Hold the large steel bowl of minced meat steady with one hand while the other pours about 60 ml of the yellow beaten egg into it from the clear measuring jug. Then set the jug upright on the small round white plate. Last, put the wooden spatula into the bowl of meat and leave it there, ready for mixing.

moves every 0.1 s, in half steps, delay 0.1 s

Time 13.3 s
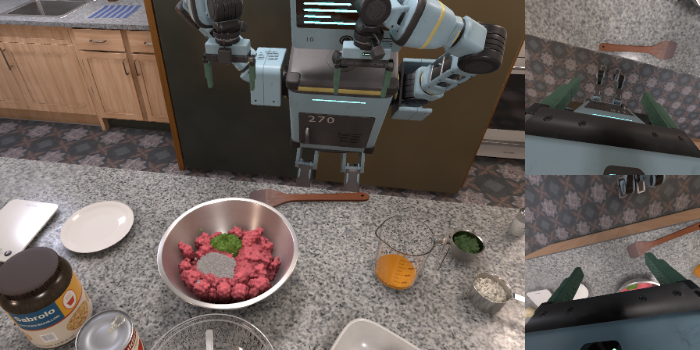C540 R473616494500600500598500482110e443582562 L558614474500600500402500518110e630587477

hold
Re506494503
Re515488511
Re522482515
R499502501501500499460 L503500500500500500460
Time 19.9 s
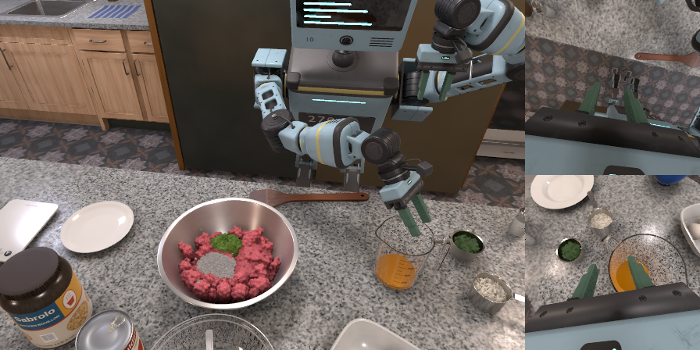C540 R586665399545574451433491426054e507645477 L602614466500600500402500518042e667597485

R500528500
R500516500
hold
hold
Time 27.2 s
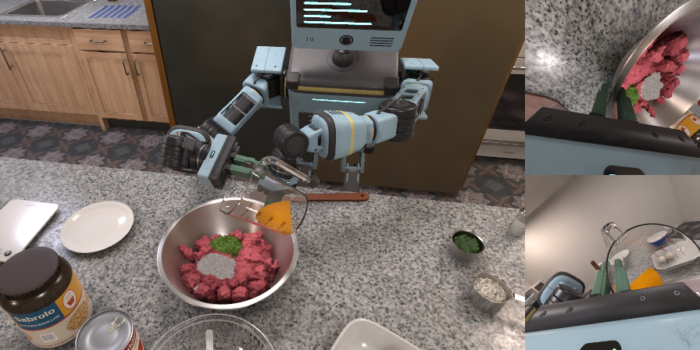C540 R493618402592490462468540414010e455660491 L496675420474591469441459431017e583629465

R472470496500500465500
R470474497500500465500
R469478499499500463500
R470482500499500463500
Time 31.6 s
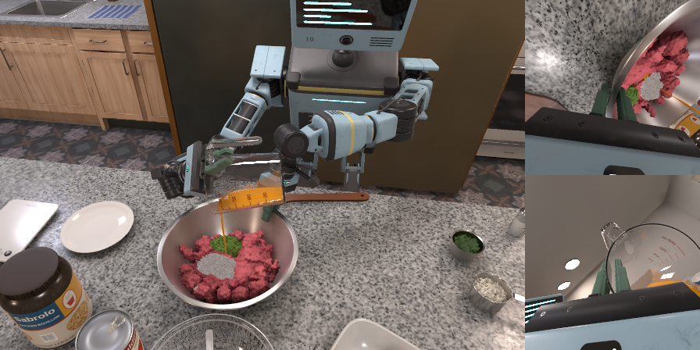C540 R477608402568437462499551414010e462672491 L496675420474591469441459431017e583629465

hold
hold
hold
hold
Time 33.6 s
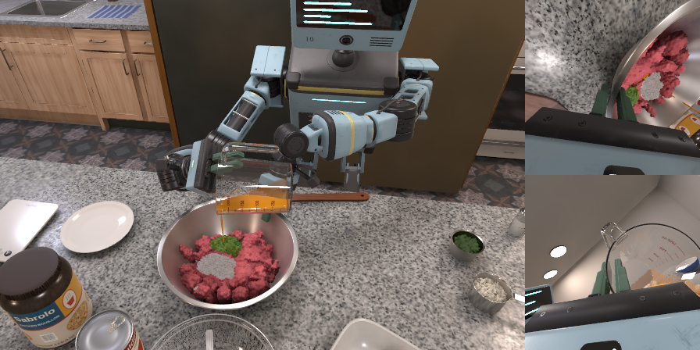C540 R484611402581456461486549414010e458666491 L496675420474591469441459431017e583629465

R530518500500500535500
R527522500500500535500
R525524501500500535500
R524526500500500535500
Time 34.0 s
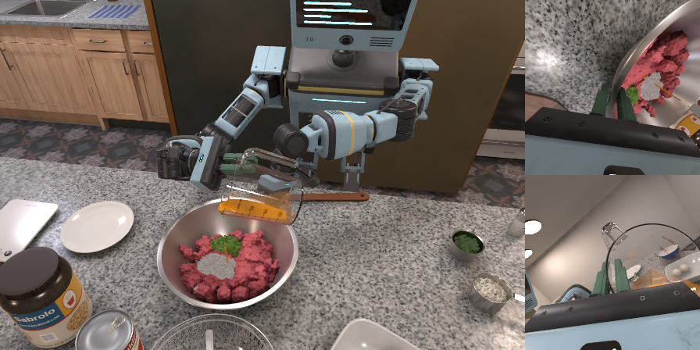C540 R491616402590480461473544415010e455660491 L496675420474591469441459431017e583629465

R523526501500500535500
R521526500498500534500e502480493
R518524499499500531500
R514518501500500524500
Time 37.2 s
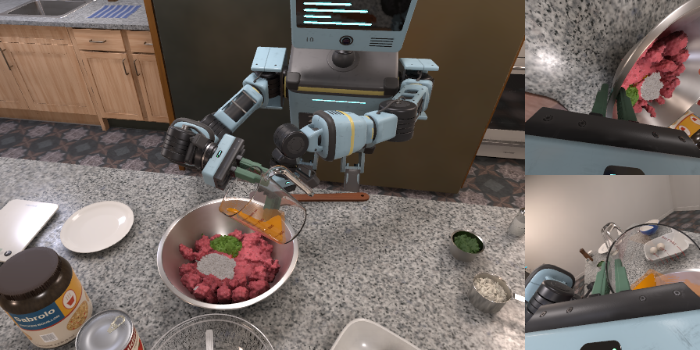C540 R497624402591515462459532415010e455653490 L496675420474591469441459431017e583629465

hold
hold
hold
hold
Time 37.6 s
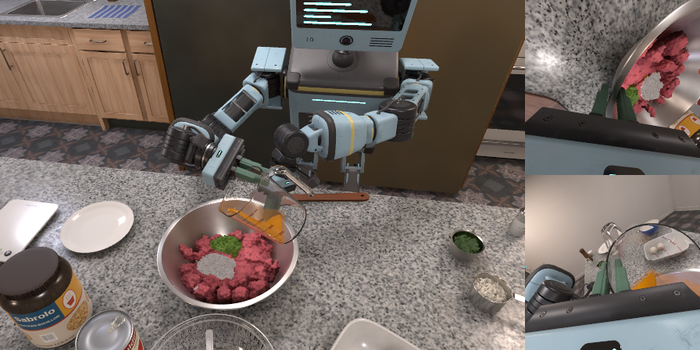C540 R497624402591515462459532415010e455653490 L496675420474591469441459431017e583629465

hold
hold
hold
hold
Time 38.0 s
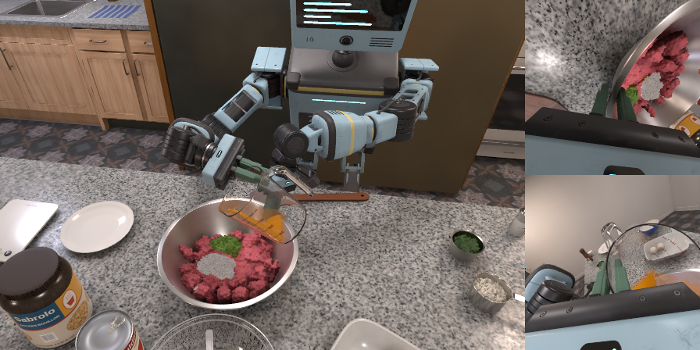C540 R497624402591515462459532415010e455653490 L496675420474591469441459431017e583629465

hold
hold
hold
hold
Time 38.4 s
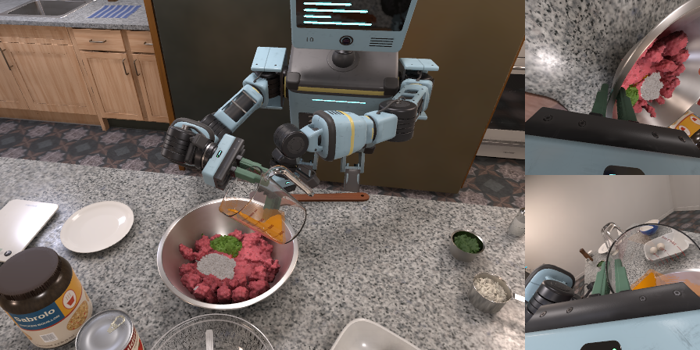C540 R497624402591515462459532414010e455653490 L496675420474591469441459431017e583629465

hold
hold
hold
hold
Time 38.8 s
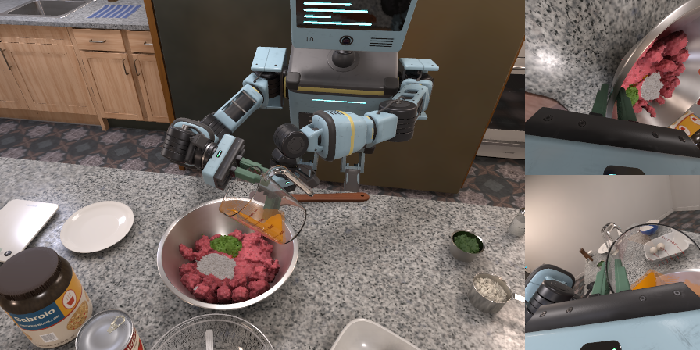C540 R497624402591515462459532415010e455653490 L496675420474591469441459431017e583629465

hold
hold
hold
hold
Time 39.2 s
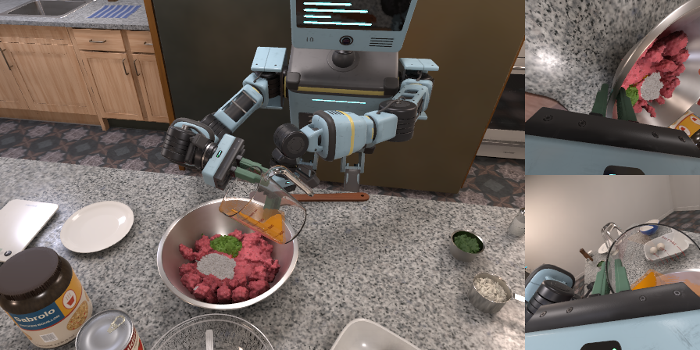C540 R497624402591515462459532415010e455653490 L496675420474591469441459431017e583629465

hold
hold
hold
hold
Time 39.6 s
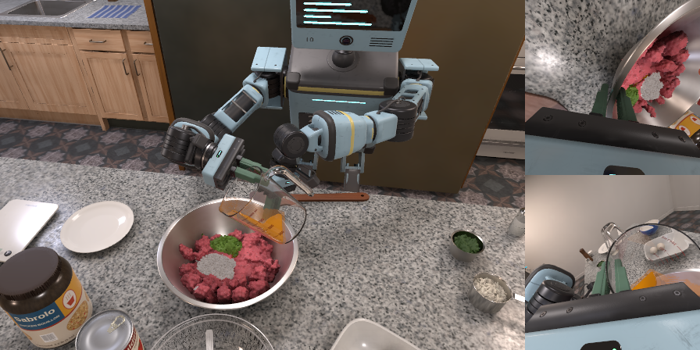C540 R497624402591515462459532415010e455653490 L496675420474591469441459431017e583629465

hold
hold
hold
hold
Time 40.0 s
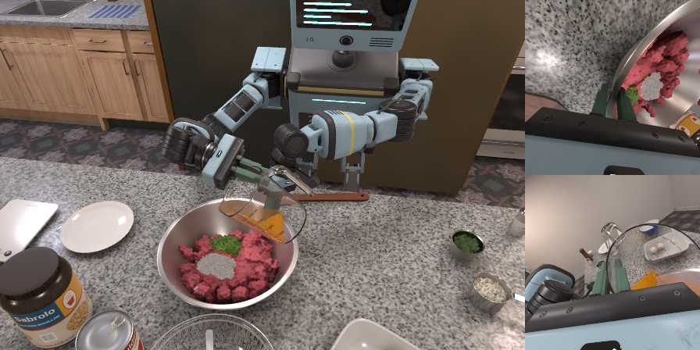C540 R497624402591515462459532415010e455653490 L496675420474591469441459431017e583629465

hold
hold
hold
R486498505501502504500 L500498500500500500540
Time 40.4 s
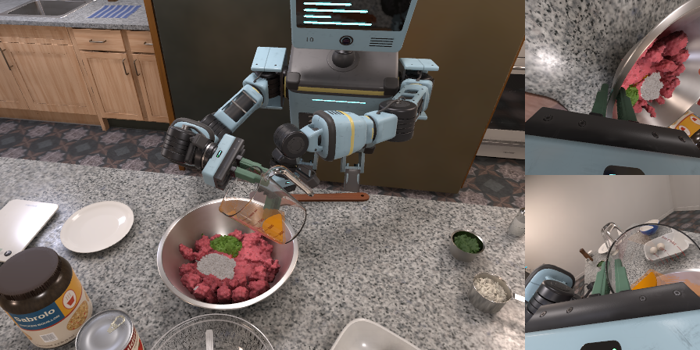C540 R497624402591515462459532414010e455653490 L496675420474591469441459431017e583629465

R467496514504504510500 L501496501500500500540
R442494523506508516500 L505482506500498500539
R424496529509512519500 L509468513
R411500533512516522500 L516448521
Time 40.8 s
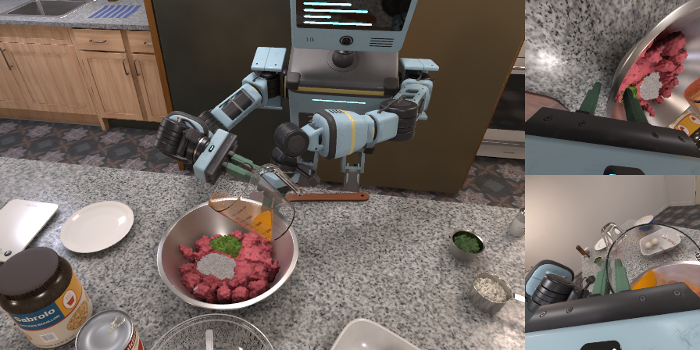C540 R488623405588525458452531418010e448650494 L497672421474591468441459430055e585627465

R404502534510516523500 L524434527
R401504534510518523500 L542434532501502499500
R401508534510520523500 L561442537
R401510531510522523500 L577456540503500497500
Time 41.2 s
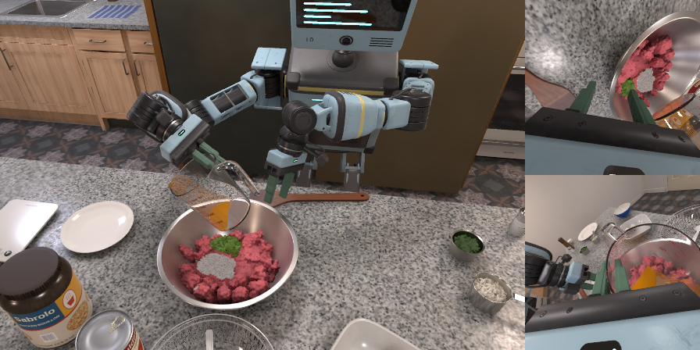C540 R467624413575543450436529428010e438644503 L504658427474591469441459431058e596618463

R400512529509524522500 L589470544506500497500
R397518529508524520500 L594476547507500496500
R398522528508524520500 L594476547
R398522528508526520500 L594476547504500496500
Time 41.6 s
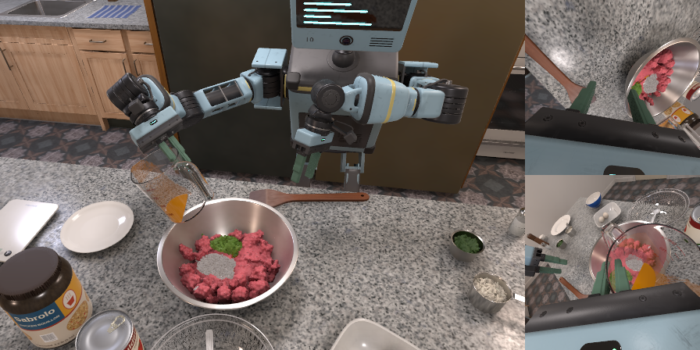C540 R444628420557558442421522443010e431641512 L524651437475593471440462429058e616613460

R398526525508528520500 L596476545506500495500
R400530524505528520500 L593476545506500495500
R400534521505528520500 L593478545506500495500e583484516
R400538521506530519500 L596476545504500496500
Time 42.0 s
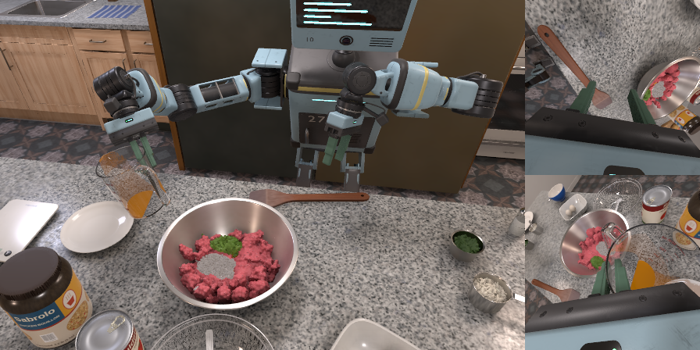C540 R422634425535568435408511462010e426641520 L544646447478594474439466428058e635610462

R401540520505530517500 L596476545504500496500
R406546516504530516500 L596478545506500495500
R409554513504530516500 L593478545506500495500
R420560511504528513500 L587478542504500496500
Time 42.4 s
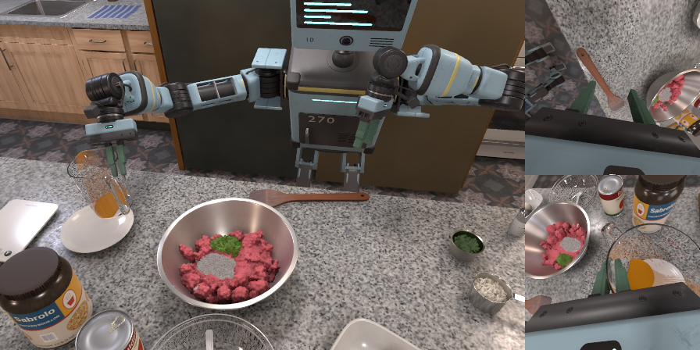C540 R400644429510574433401500485010e422644527 L565640457480595477438469428058e653609468

R437560509502524511500 L580480538504500496500e566498534
R462552503501518507500 L562484530504500496500
R483538499500512503500 L543488520
R494522500 L522494509
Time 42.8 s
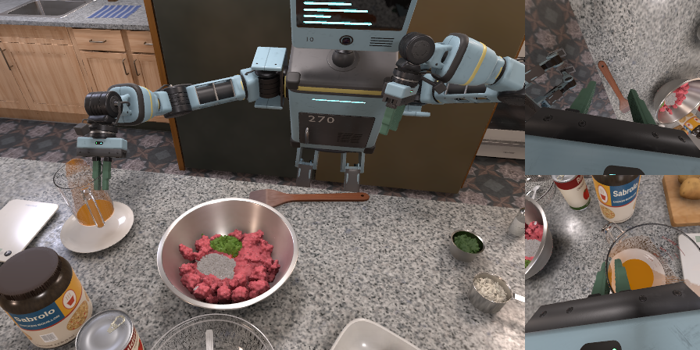C540 R388657430495575434400494501010e421648530 L581636464482596479438472427058e664609474

L507498505
R500498500501500501500
R500498500
hold
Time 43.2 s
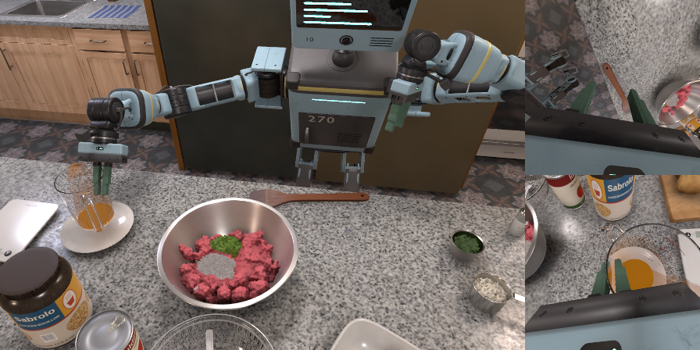C540 R388658430493575434400493503010e421648531 L582636465482596479438472427058e665609474

R500502500
R497514497
R496530496
R497538494
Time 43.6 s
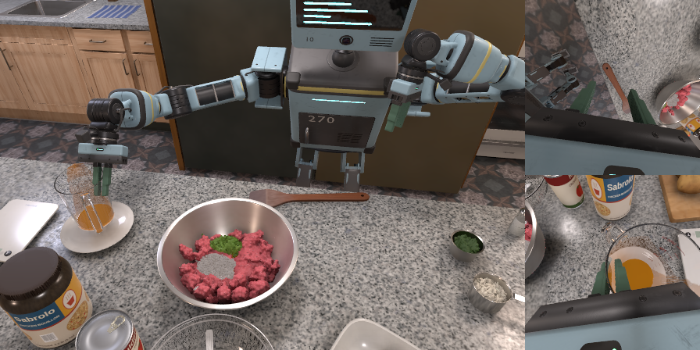C540 R388661430493575435400493503010e421649531 L582636465482596479438473427058e665609474

R497540497
R500530500
R501518501
R500506500
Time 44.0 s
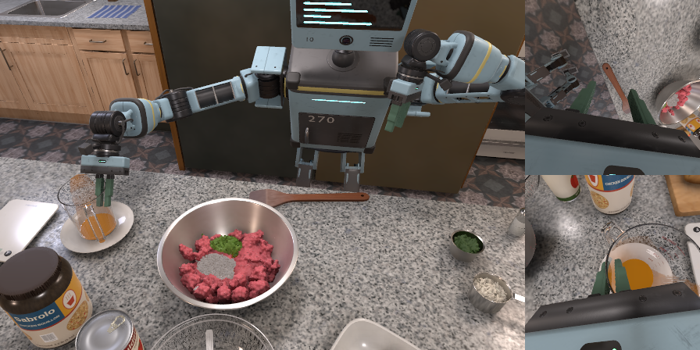C540 R387668429493575434400493503010e421652532 L582636465482596479438473427058e665609474

R500502500
hold
hold
hold
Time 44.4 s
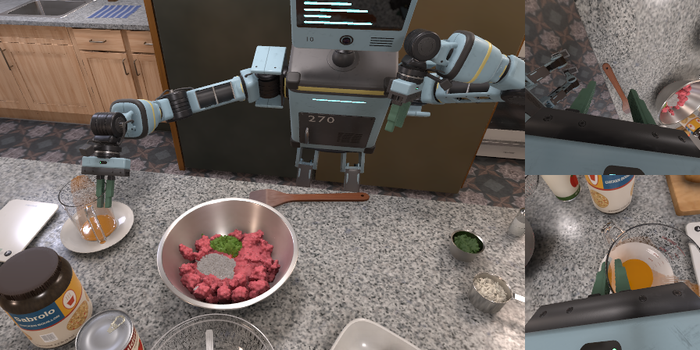C540 R387669429493575434400493503010e420652532 L582636465482596479438473427058e665609474

hold
hold
hold
hold
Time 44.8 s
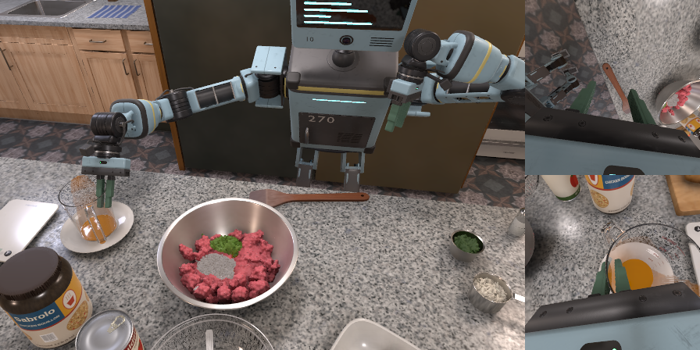C540 R387669429493575434400493503010e420652532 L582636465482596479438473427058e665609474

hold
hold
hold
hold
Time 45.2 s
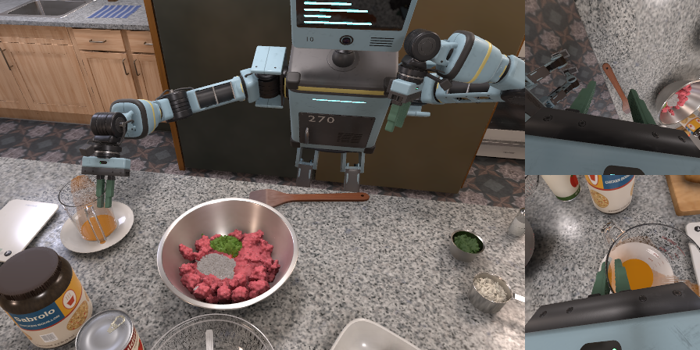C540 R387669429493575434400493503010e420652532 L582636465482596479438473427058e665609474

hold
hold
hold
hold
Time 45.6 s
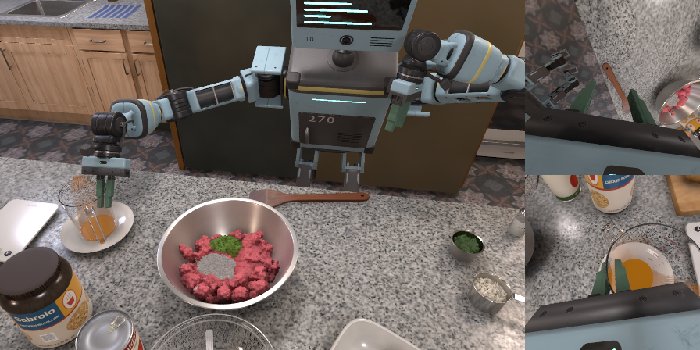C540 R387669429493575434400493503010e420652532 L582636465482596479438473427058e665609474

hold
hold
hold
hold
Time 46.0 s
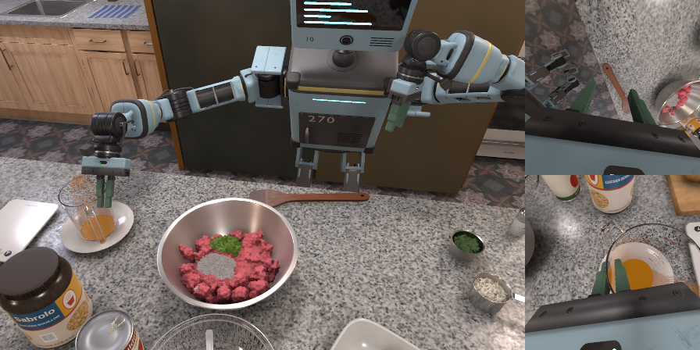C540 R387669429493575434400493503010e420652532 L582636465482596479438473427058e665609474

hold
R500504500500500500540
R500504500500500500540
R500502500500500500540
